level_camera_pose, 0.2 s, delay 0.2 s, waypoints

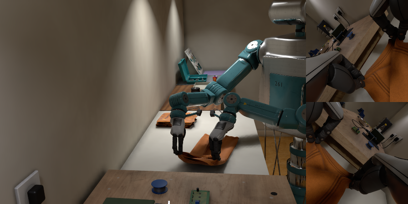R 71 527 1199, -3 99 -12, -26 -12 -96, 0, tips 16 39 125, 21 49 125, 4 46 125. L 206 528 1137, -7 99 -10, 57 12 81, 0, tips 15 -38 124, 22 -50 126, 3 -48 125. Base. Camera 609, -2 25 97, 100 7 0
R518632550497599488474488404000t500500500i500500500m500500500 L552632534493599490557512581000t500500500i500500500m500500500 B500500500

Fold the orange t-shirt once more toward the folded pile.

R516623546495598482474481405000t505540478i497473485m502487492 L550623530490598485556518581000t505462479i496528484m502513491 B500500501
